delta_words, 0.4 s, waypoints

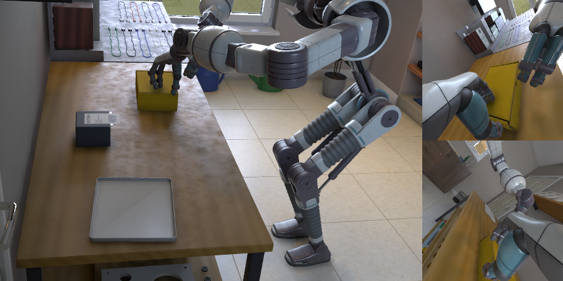R -12 767 1954, -39 85 -35, 2 -37 -93, 60, tips 22 18 153, 30 98 154, 5 98 155. L -98 780 1826, 0 100 1, 74 1 -67, 59, tips 21 -18 153, 30 -97 155, 6 -98 154. Base. Camera 1633, 4 48 88, 100 -9 0

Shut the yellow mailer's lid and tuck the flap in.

R left 2 down 2 near 2 tipaway 0 close 1t500501500i500499500m500499500 L left 1 down 13 near 1 tipaway 0 open 1t500500500i500500500m500500500 B500500500
